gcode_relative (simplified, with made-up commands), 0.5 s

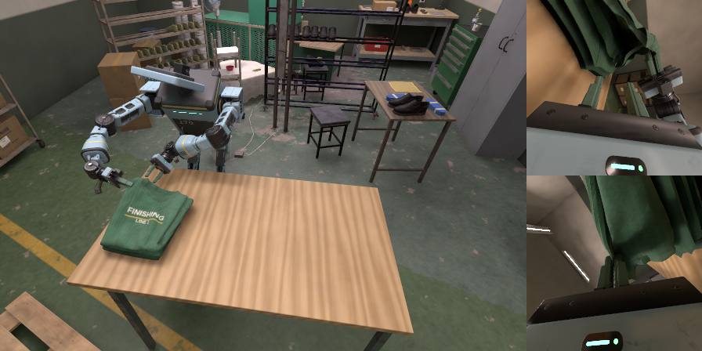R 711 -103 152, 20 97 -16, -35 -8 -93, 4. L 578 -82 85, 95 -22 -23, 8 -54 84, 40. Base. Camera 1582 641 1045, -75 -10 -65, -14 99 1

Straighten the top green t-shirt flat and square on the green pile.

T1 G91 G1 X0.0 Y0.0 Z0.0 A0.0 B0.0 C0.0 S4.5
T2 G91 G1 X7.8 Y5.1 Z9.7 A16.7 B-4.7 C-3.7 S43.3
